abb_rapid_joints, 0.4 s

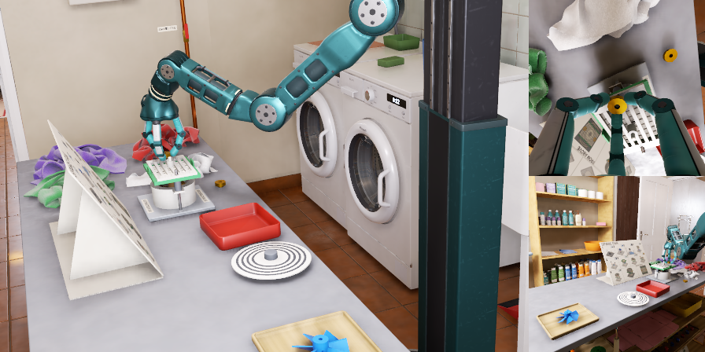R joints 30 42 79 -11 -82 -165, 556 -305 946, 0 -1 -100, -67 74 0, 27, tips 0 -22 152, 18 11 153, -19 11 152. Torso joints 668. Base. Camera 625 1482 1514, -17 -92 -35, -98 21 -7
MoveAbsJ [30.3,42.0,78.8,-11.4,-82.1,-165.2], vmax, fine, tool0;
g_MoveTo 26.7;
Set_thumb [0.0,-21.5,152.0];
Set_index [18.5,10.7,152.9];
Set_middle [-19.1,11.0,152.5];
Set_torso [668.1];
Set_base [0.0,0.0,0.0];

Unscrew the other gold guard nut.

MoveAbsJ [25.9,49.2,63.8,-36.5,-94.8,-121.6], vmax, fine, tool0;
g_MoveTo 32.7;
Set_thumb [0.0,-25.2,152.1];
Set_index [21.7,11.8,152.6];
Set_middle [-21.2,12.1,152.1];
